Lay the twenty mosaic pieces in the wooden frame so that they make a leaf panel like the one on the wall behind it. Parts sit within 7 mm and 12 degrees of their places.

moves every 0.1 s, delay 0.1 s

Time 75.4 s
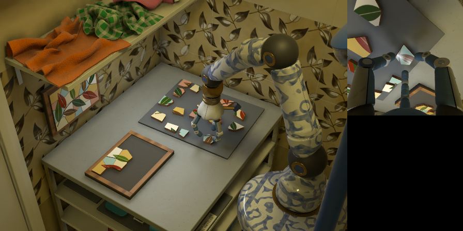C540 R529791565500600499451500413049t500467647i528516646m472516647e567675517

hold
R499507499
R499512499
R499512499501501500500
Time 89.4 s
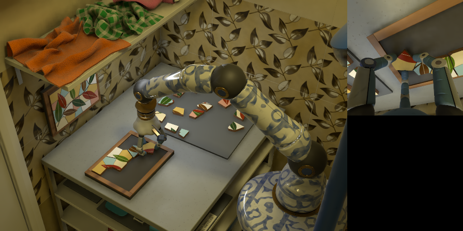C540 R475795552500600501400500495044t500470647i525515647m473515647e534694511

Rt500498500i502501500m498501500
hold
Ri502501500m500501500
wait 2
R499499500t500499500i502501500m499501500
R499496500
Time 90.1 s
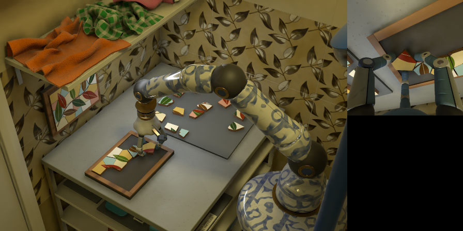C540 R475795552500600501400500495048t500468647i528516647m472516647e534694511

R499493500
R499490500t500503500i498499500m502499500
R503490501500499500500t500504499i495497499m505497499
R509491503500498500500t500502500i498498500m502499500
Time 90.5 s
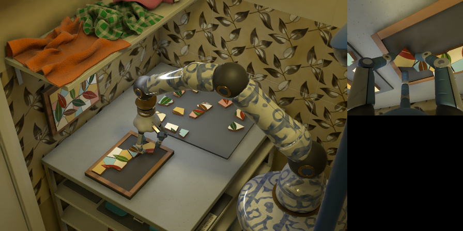C540 R475791552500600501400500495046t500469647i527516647m473516647e536692511

R522491509500495500500t500503499i496498499m503498499
R534492514500491500500t500500501i501500500m499500500
R544493518500489499500t500499500
R550494520500488499500i501501500
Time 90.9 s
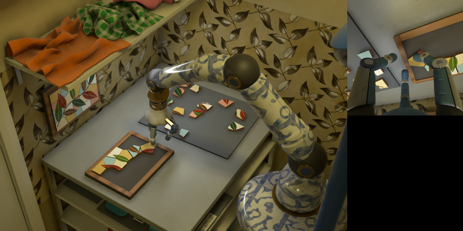C540 R490787558499600501401499483043t500471647i526514646m474515646e545685513

R553496520500487499500
R554498520500487498500
R553499521500487498500
R553500521499487499500e524490505
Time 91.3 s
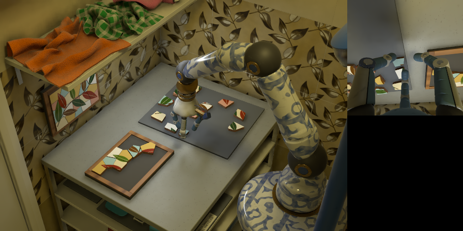C540 R513786566499600501407500464044t500469646i526515646m474515646e559678515

R553501521499487499500
R553502521500487498500
R552504521500487498500
R550505519500488499500
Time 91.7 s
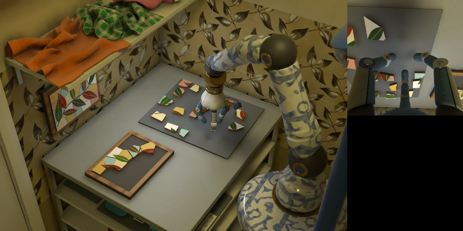C540 R537786575500600500416500446044t500469646i526515646m474515646e568675518

R543507516500490499500
R533508513500492499500
R520509509500495499500
R510508504501497499500
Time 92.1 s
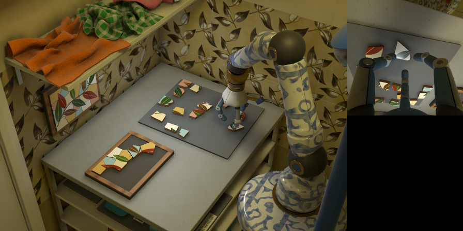C540 R553790581500600499423499437044t500469646i526515646m474515646e572675522

R503505501
hold
hold
hold
hold
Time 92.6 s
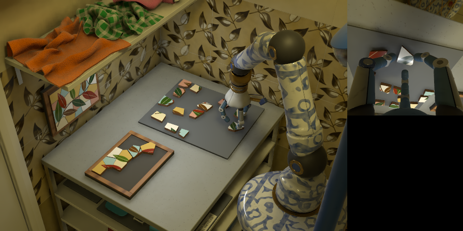C540 R554791581500600500423500436044t500469646i526515646m474515646e572675522

R498506500
R498511499499501500500
R498512499
R499510499t500502500i498499500m502499500
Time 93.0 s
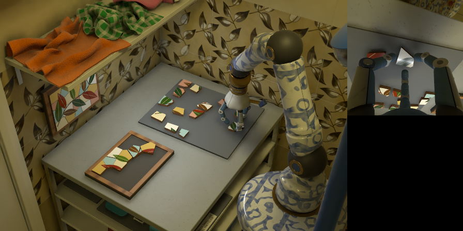C540 R553794581500600499423500436044t500469646i526515646m474515646e571676524

R499507499t500504500i496498500m504498500
R499504500t500504500
Rt500504500i496498500m504498500
Rt500504500i496497500m504498500
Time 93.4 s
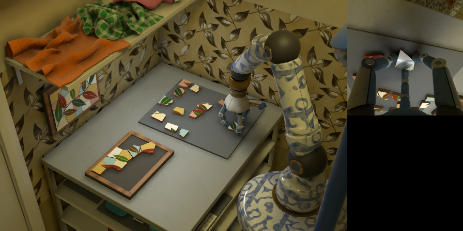C540 R554796581500600499423500436036t500474647i522513647m477513646e570677525

Rt500501500i499499500m501500500
Rt500503499i495497498m505497498
Rt500505498i493496497m507496497
Rt500506498i492495497m508496497
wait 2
Ri493496497
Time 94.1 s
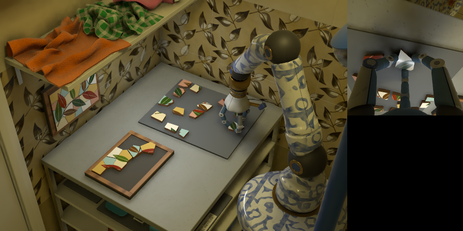C540 R554796581500600499423500436034t500475646i521512646m478512646e570677525

R499499499
hold
R499500500
hold
hold
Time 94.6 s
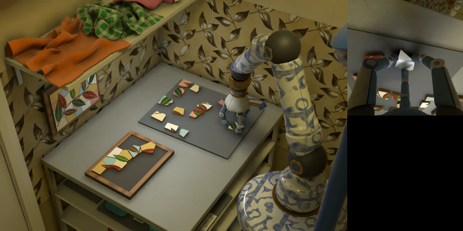C540 R554796581500600499423500436034t500475646i521512646m478512646e570676525

R499498499
R499496499
R499492500
R498489500
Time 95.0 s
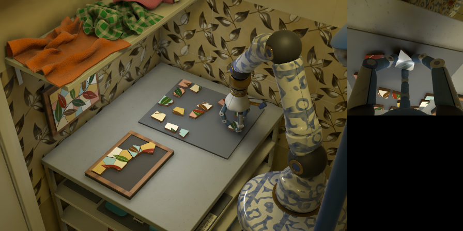C540 R554794581500600499423500436034t500475646i521512646m478512646e571676524

R494489498500500499500
R487489497
R473489494499499499500
R460489490498499499500
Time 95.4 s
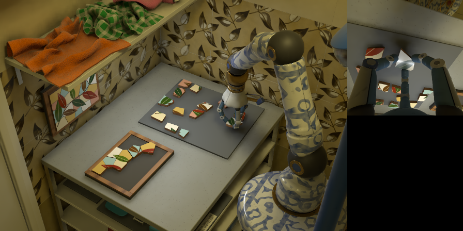C540 R548789580501600499423500436034t500475646i521512646m478512646e570675521

R448490487497499498500
R442492486497498498500
R439495485497498498500
R438496485497498499500
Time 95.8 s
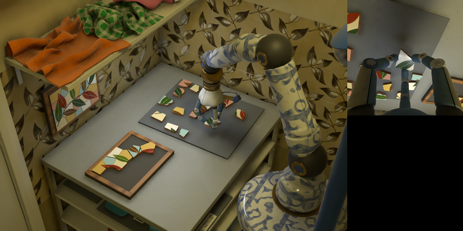C540 R525785574505600495425500434034t500475646i521512646m478512646e561679521

R438498485497498499500e469517502
R439499485497499499500e467520502
R439500484497499499500
R439501485497498499500
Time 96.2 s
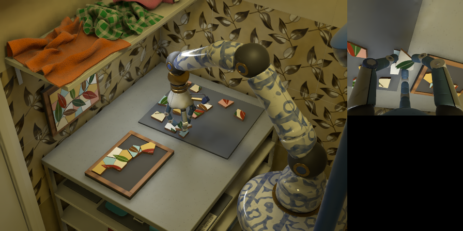C540 R495784567508599490426499432034t500475646i521512646m478512646e546687523

R440503485497498499500
R442505486497498499500
R450507488497499499500
R460509490498499500500
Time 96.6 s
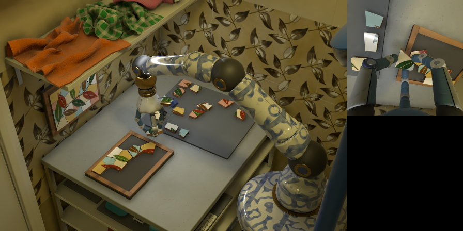C540 R472786561511598485428498431034t500475646i521512646m478512646e532703526

R474509494
R486508497
R494505499
R497502500
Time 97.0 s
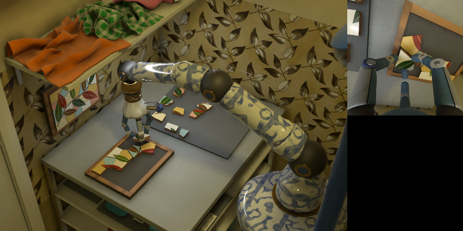C540 R467788560510598485428497430034t500475646i521512646m478512646e527710527

hold
hold
hold
R497505502499499499500
R496509503498499499500
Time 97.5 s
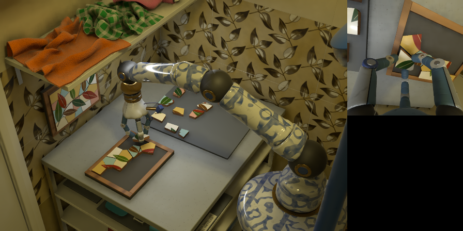C540 R467789560510598485429497430034t500475646i521512646m478512646e527711527

R497512502
R498511500
R498508499
R499506500
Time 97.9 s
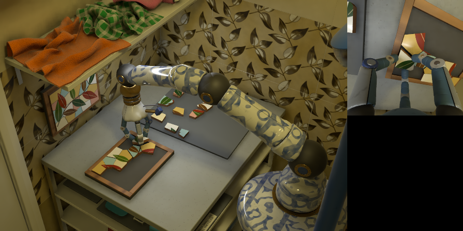C540 R466793561511598484429496430034t500475646i521512646m478512646e526714529

R500503499
R501502498t500504498i494498498m505497498
R501501498t500501500i498499500m502499500
Rt500499500i501500500m500501500
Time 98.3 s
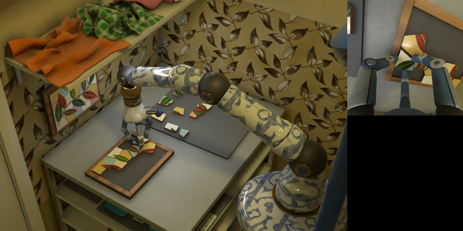C540 R467794560511598484429496430035t500474646i521513646m477512646e526713528

Rt500499500i502500500m499501500
Rt500498500i502501500m499501500
Rt500498500i502501500m498501500
hold
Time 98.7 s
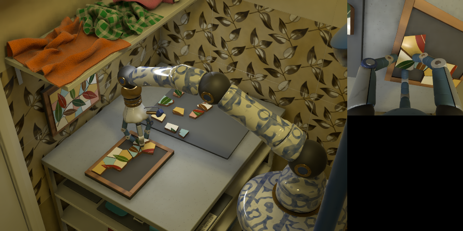C540 R467794560511598484429496430039t500472647i523514647m476513647e526713528

Rm499500500
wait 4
R498502500
Rt500499500
hold
hold
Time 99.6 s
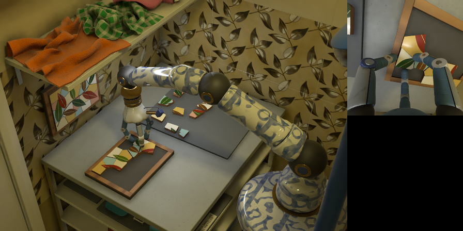C540 R467794560511598484429496430041t500471646i524514647m475513647e526713528

R499500500t500498500i501501500m500501500
R499497500
R499493500t500499500m499501500
R499490500t500498500i503502500m497502500
R502489503500502499500t500498500
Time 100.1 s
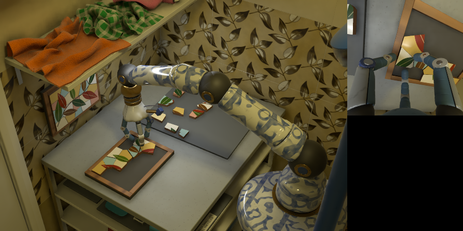C540 R467791561511598484429496430044t500469646i526515647m474515647e527712528

R508489507501506499500t500498500
R519490516503513499500
R531491525505520499500i501500500m499501500
R540493533506526499500e521472499
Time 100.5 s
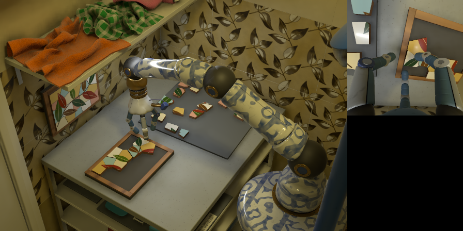C540 R478786569508599487414500448049t500468646i528516647m472516647e532704528

R546495538507530499500
R548498539507531500500
R548501539506531500500
R547504539506531500500
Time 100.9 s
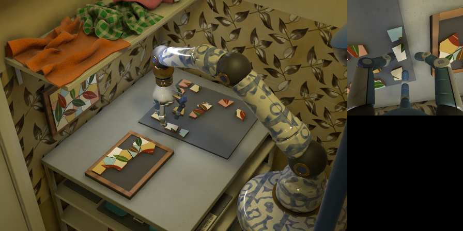C540 R497785584504600492401503488049t500468646i528516647m472516647e541695529

R545506537506529500500
R538508531505525501500
R530510524504520501500
R518510515502512500500
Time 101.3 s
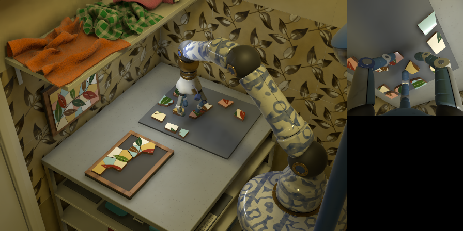C540 R514789598501600498403501526049t500468646i528516647m471516647e547692532

R508509508501506500500
R503506503
hold
hold
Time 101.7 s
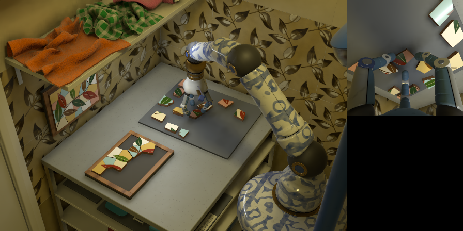C540 R517791600500600499405501531049t500468646i528516647m471516647e547693534

hold
R498506500
R497512500
R498513500e495506502
R499510500t500502500i497499500m503498500
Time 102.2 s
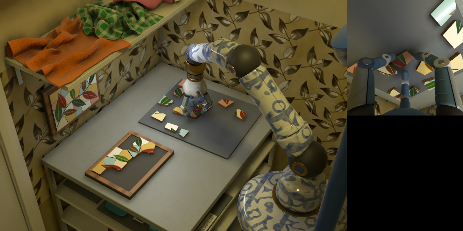C540 R516794600500600499405501531049t500468646i528516647m471516647e545695534

R498507499t500505500i495497500m505497500
hold
R499502500t500505500i495497500m505497500
R499501500t500499500i495497500m501500500
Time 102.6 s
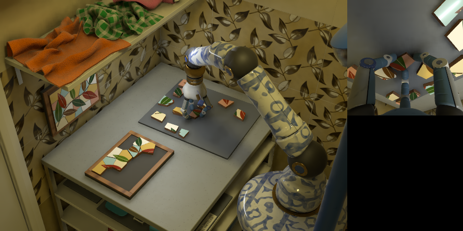C540 R517796600500600499405501531040t500472647i524514647m475514647e545695535

Rt500502500i497499499m503498499
Rt500505498i494496497m507495497
Ri496498498m506496498
hold
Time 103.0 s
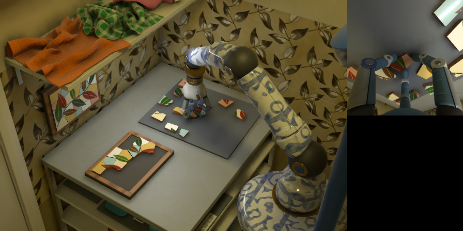C540 R516797600500600499405501531039t500472646i523513646m476514647e545695535

Rt500504499
R499499499i496497498m505496498
R499496499
R499492500
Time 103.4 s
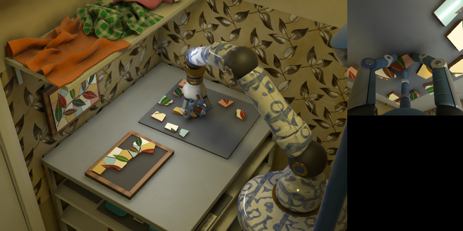C540 R517796600500600499405501531039t500472647i523513646m476514647e545695534

R498490500
R496489496
R491489492501500500500
R482490482
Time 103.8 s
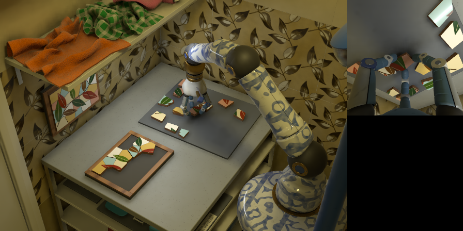C540 R515791598500600500405500531039t500472647i523513646m476514647e546693532

R474491473501501501500
R467491465502501502500
R462492460502501502500
R460494458502501501500
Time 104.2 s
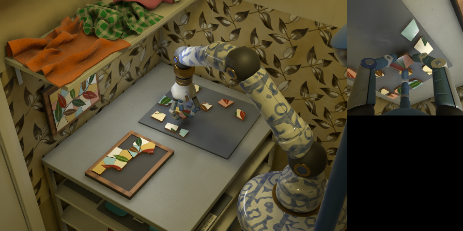C540 R499787582498600503405497532039t500472647i523513646m476514647e544689522

R460496458502501501500
R460497458502501502500i497498499e490500475
R460497458
R459498457502501502500
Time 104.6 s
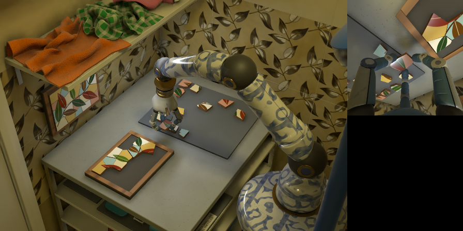C540 R484785566496600506406495533039t500472647i523513646m476514647e539689511

R460500458502501502500
R460500458502500502500
R460501458502500502500
R460501457502501502500
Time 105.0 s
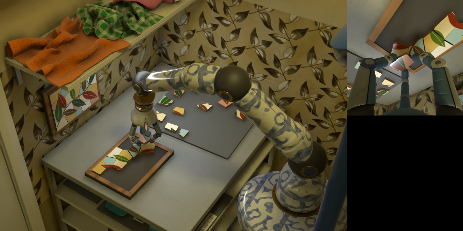C540 R467785549494599509406491534039t500472647i523513646m476514647e534692502

R460502458502501502500
R461504459502501502500
R462505460
R468507466501500502500i498498499m505496498e486518483
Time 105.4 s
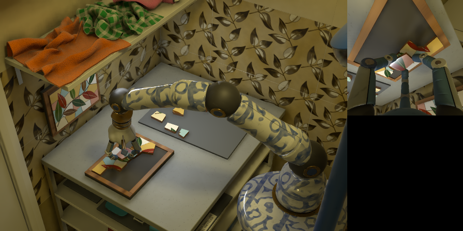C540 R450786531492599512407489535039t500472647i523513646m476514647e526700494

R474508474501500502500e489516485
R483508482e493510492
R490508491e497505497
Re500501499
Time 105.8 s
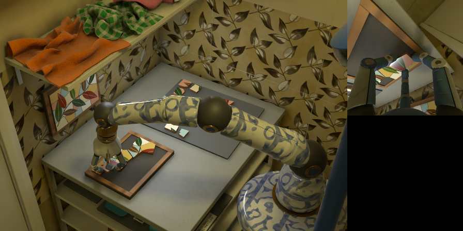C540 R442789523491599513407487535039t500472647i523513646m476514647e522706490

R498502499501500501500
hold
Rt500505498i497498499m505495498
Ri496498499
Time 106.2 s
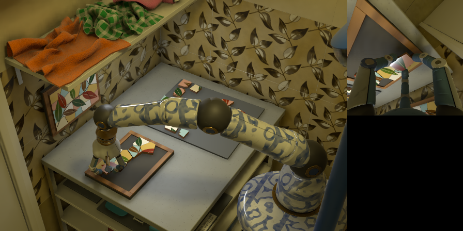C540 R442789523490598514408486535039t500472647i523513646m476514647e522706489

R498504500501501498500
R497508499503501496500t500506498i496497498m506494497
R497510499i495496498
R499511499
